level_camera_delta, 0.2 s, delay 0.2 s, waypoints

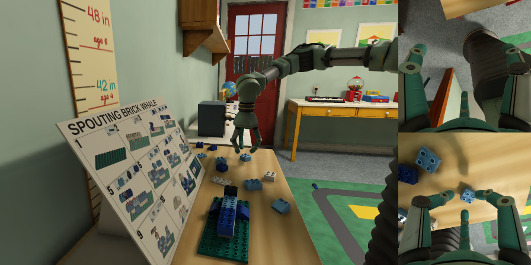R 177 282 782, 0 100 0, 83 0 55, 46, tips 0 -31 146, 27 15 146, -27 16 146. L 328 9 243, 0 100 0, -11 0 99, 142, tips 0 82 147, 71 -41 147, -71 -41 147. Base. Camera 334, 0 27 96, 100 0 0

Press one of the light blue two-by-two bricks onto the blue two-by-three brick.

R499500498500501500501t500500500i500500500m500500500 L500500500500501500500 B500500500
